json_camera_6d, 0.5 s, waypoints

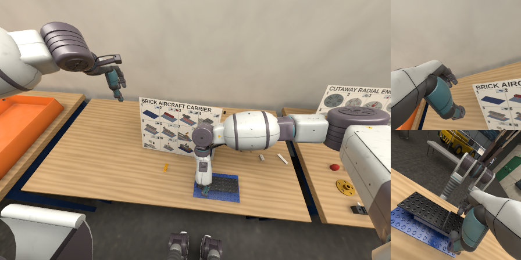R 42 241 653, 0 58 81, -11 81 -58, 33, tips 24 22 138, 24 95 139, 9 56 79. L -321 -170 593, 0 58 81, 24 79 -56, 69, tips 21 -13 153, 30 -103 155, 6 -102 154. Base. Camera 735, 0 -58 -81
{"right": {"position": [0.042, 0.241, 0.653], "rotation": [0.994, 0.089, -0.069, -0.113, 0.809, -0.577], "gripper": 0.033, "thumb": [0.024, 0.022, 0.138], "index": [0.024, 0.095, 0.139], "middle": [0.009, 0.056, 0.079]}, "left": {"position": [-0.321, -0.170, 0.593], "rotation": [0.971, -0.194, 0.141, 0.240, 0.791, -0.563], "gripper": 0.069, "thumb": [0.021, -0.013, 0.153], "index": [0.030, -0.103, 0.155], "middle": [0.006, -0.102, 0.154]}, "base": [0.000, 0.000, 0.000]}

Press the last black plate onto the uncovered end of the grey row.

{"right": {"position": [0.044, 0.245, 0.657], "rotation": [0.993, 0.054, -0.108, -0.107, 0.813, -0.573], "gripper": 0.018, "thumb": [0.024, 0.029, 0.136], "index": [0.025, 0.087, 0.137], "middle": [0.009, 0.055, 0.080]}, "left": {"position": [-0.322, -0.170, 0.593], "rotation": [0.971, -0.194, 0.140, 0.240, 0.791, -0.563], "gripper": 0.068, "thumb": [0.021, -0.014, 0.153], "index": [0.030, -0.103, 0.155], "middle": [0.006, -0.102, 0.154]}, "base": [0.000, 0.000, 0.000]}
